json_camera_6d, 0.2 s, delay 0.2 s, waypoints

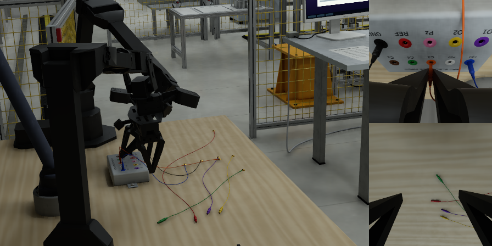R -69 78 1244, 11 95 28, -20 -26 95, 66. L -156 75 1548, -57 80 16, 14 29 -95, 5. Camera 1407, -4 -95 -31
{"right": {"position": [-0.069, 0.078, 1.244], "rotation": [-0.973, 0.165, -0.160, -0.199, -0.255, 0.946], "gripper": 0.066}, "left": {"position": [-0.156, 0.075, 1.548], "rotation": [0.807, 0.523, 0.274, 0.137, 0.286, -0.948], "gripper": 0.005}}

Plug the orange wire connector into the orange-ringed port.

{"right": {"position": [-0.069, 0.079, 1.245], "rotation": [-0.974, 0.164, -0.159, -0.198, -0.255, 0.947], "gripper": 0.066}, "left": {"position": [-0.156, 0.078, 1.549], "rotation": [0.803, 0.527, 0.276, 0.138, 0.287, -0.948], "gripper": 0.000}}
